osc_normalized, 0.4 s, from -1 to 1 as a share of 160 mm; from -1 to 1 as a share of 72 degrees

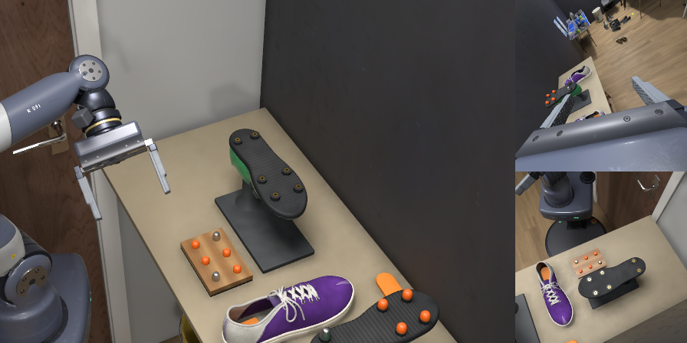R 287 -29 403, 35 -78 -51, -94 -28 -21, 110. Camera 385 -1026 1442, 8 71 -70, 100 -7 4

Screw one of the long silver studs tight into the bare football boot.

[-0.068, -0.032, 0.000, 0.000, 0.000, 0.000, -1.00]
